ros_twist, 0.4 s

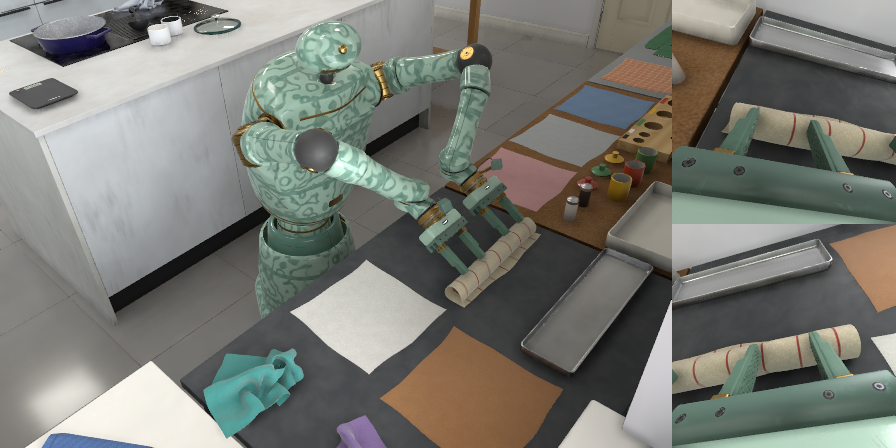R 699 -94 834, 85 0 -53, 0 -100 0, 60. L 694 92 832, 85 0 -53, 1 -100 0, 60. Base. Camera 1232 -1026 1734, -58 55 -60, 72 69 -6

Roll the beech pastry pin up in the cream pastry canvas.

right_twist: {linear: {x: 0.048, y: 0.000, z: 0.001}, angular: {x: 0.00, y: 0.00, z: 0.00}}
right_gripper: {position: 0.060}
left_twist: {linear: {x: 0.047, y: 0.000, z: 0.001}, angular: {x: 0.00, y: 0.00, z: 0.00}}
left_gripper: {position: 0.060}
cmd_vel: {linear: {x: 0.000, y: 0.000}, angular: {z: 0.000}}
